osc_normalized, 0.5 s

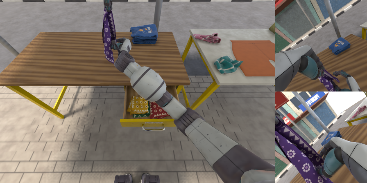R 868 148 990, 66 70 -28, 73 -69 -1, 36, tips 21 30 153, 30 86 155, 6 86 154. L 857 145 1201, 0 0 -100, -100 -5 0, 0, tips 18 -47 154, 28 -63 155, 6 -63 154. Base. Head 0 56. Camera 197 0 1407, 56 0 -83, 0 -100 0

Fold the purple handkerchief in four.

[0.000, 0.000, 0.000, 0.000, 0.000, 0.000, 0.39, 0.000, 0.000, 0.000, 0.000, 0.000, 0.000, 0.000, 0.000, 0.000, 0.000, 0.000, 0.000, 0.000, 0.000, 0.000, 1.00, 0.000, 0.000, 0.000, 0.000, 0.000, 0.000, 0.000, 0.000, 0.000, 0.000, 0.000, 0.000, 0.000, 0.000]
